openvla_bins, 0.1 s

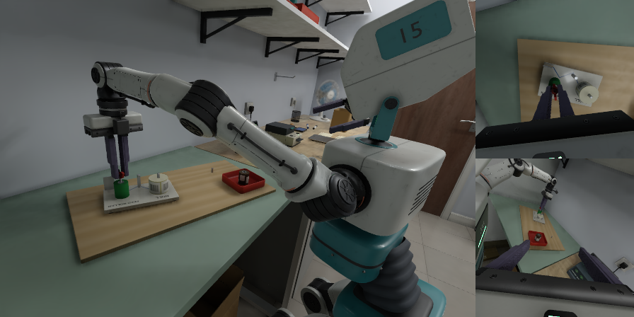R 328 -148 865, -96 27 0, -19 -66 73, 128. L -333 40 645, -9 93 36, 62 -23 75, 16. Base. Camera 402, 9 -93 -36

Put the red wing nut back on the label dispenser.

128 128 128 128 128 128 255 128 130 129 128 128 128 0 128 128 128
